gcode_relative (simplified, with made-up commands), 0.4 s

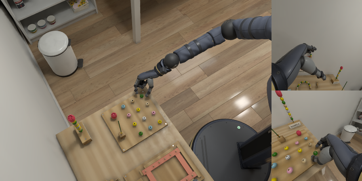R 605 -186 33, 20 64 -74, 95 -30 0, 22, tips 15 21 124, 15 72 126, 6 43 75, -10 41 66, -21 39 60. L 479 311 410, 75 -54 -38, -66 -62 -42, 96, tips 15 12 123, 21 -106 124, 4 -106 125, -13 -107 122, -28 -104 102. Base. Camera 595 351 1154, 3 -44 -90, -100 -2 -3

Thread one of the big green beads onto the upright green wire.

T1 G91 G1 X0.3 Y0.8 Z-17.5 A0.0 B0.0 C0.0 S15.9
T1 M100 (thumb) 0.1 1.6 -1.0
T1 M100 (index) 0.2 -1.1 -0.4
T1 M100 (middle) 0.1 -0.3 -2.2
T1 M100 (ring) 0.1 -0.6 -0.9
T1 M100 (little) -0.3 0.6 -0.9
